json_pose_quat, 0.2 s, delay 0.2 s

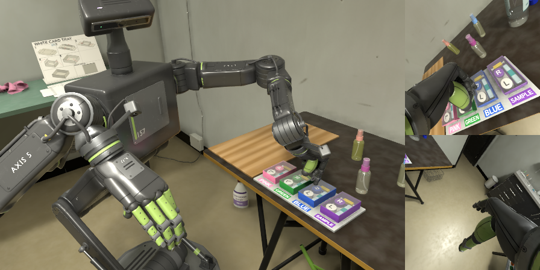R 382 -328 248, 0 0 -100, 100 0 0, 96, tips 15 -12 123, 21 106 124, 4 106 125, -13 107 122, -28 104 102. L 539 177 63, 0 0 -100, -43 -90 0, 0, tips 21 -44 81, 17 -50 125, 6 -43 74, -10 -40 66, -22 -38 60. Base. Camera 709 -627 620, -51 74 -44, 84 53 -8
{"right": {"position": [0.382, -0.328, 0.248], "rotation": [0.002, -0.707, -0.707, 0.001], "gripper": 0.096, "thumb": [0.015, -0.012, 0.123], "index": [0.021, 0.106, 0.124], "middle": [0.004, 0.106, 0.125], "ring": [-0.013, 0.107, 0.122], "little": [-0.028, 0.104, 0.102]}, "left": {"position": [0.539, 0.177, 0.063], "rotation": [0.001, -0.976, 0.218, 0.001], "gripper": 0.000, "thumb": [0.021, -0.044, 0.081], "index": [0.017, -0.050, 0.125], "middle": [0.006, -0.043, 0.074], "ring": [-0.010, -0.040, 0.066], "little": [-0.022, -0.038, 0.060]}, "base": [0.000, 0.000, 0.000]}

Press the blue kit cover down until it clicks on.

{"right": {"position": [0.381, -0.328, 0.248], "rotation": [0.002, -0.707, -0.707, 0.000]}, "left": {"position": [0.497, 0.168, 0.123], "rotation": [0.001, -0.976, 0.218, 0.002], "thumb": [0.021, -0.045, 0.081], "index": [0.017, -0.048, 0.125], "middle": [0.007, -0.043, 0.074], "ring": [-0.010, -0.039, 0.066]}, "base": [0.000, 0.000, 0.001]}
